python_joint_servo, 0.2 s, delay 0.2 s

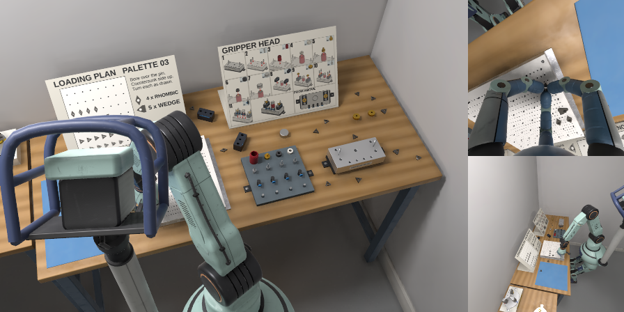R joints -22 20 128 -5 25 -5, 335 149 49, 0 1 -100, 85 53 1, 7, tips 0 -12 132, 10 6 132, -10 5 132. Torso joints 283. Base. Camera -429 115 1409, 53 -17 -83, -31 -95 -1
arm.servo_j([-0.393, 0.343, 2.230, -0.089, 0.440, -0.085])
arm.gripper.move(0.007)
arm.move_thumb(0.000, -0.012, 0.132)
arm.move_index(0.010, 0.006, 0.132)
arm.move_middle(-0.010, 0.005, 0.132)
torso.move(0.283)
base.move(0.000, 0.000, 0.000)

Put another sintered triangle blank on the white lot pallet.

arm.servo_j([-0.183, 0.329, 2.270, -0.070, 0.410, -0.245])
arm.gripper.move(0.000)
arm.move_thumb(0.000, -0.008, 0.130)
arm.move_index(0.005, 0.003, 0.128)
arm.move_middle(-0.005, 0.002, 0.128)
